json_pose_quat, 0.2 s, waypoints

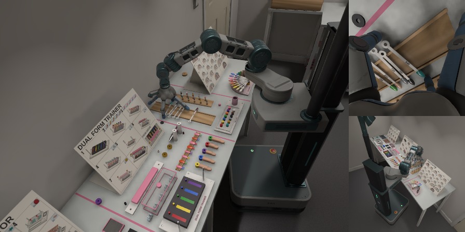R 649 -53 796, 0 0 -100, -22 -98 0, 141, tips 0 -80 157, 124 0 139, 0 80 157, -124 0 138. Base. Camera 405 1003 1721, 15 -72 -68, -99 -11 -10
{"arm": {"position": [0.649, -0.053, 0.796], "rotation": [0.002, -0.994, 0.109, 0.000], "gripper": 0.141, "thumb": [0.000, -0.080, 0.157], "index": [0.124, 0.000, 0.139], "middle": [0.000, 0.080, 0.157], "ring": [-0.124, 0.000, 0.138]}, "base": [0.000, 0.000, 0.000]}

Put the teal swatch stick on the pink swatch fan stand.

{"arm": {"gripper": 0.131, "thumb": [0.000, -0.074, 0.157], "index": [0.123, 0.000, 0.139], "middle": [0.000, 0.075, 0.157], "ring": [-0.123, 0.000, 0.139]}}
